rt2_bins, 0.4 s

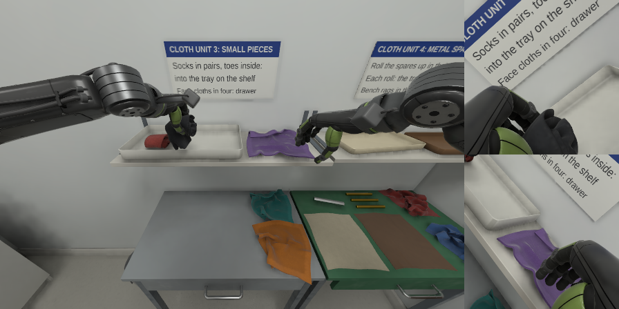R 463 -203 1255, 24 11 -96, 87 41 27, 51, tips 15 14 124, 21 79 125, 4 80 125, -13 81 121, -28 83 110. L 558 146 1285, 44 -4 -90, -89 6 -44, 20, tips 16 -27 124, 21 -61 126, 4 -62 125, -12 -56 122, -28 -90 109. Base. Head 0 32. Camera 113 -1 1461, 85 0 -53, 0 -100 0

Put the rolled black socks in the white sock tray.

0 128 128 128 128 128 128 120 128 128 128 128 128 128 128 128 128 128 128 128 128 128 128 164 123 125 128 126 126 207 128 128 128 128 128 128 128 128 128 128 128 128 128 128 128 128 128 128 128 128
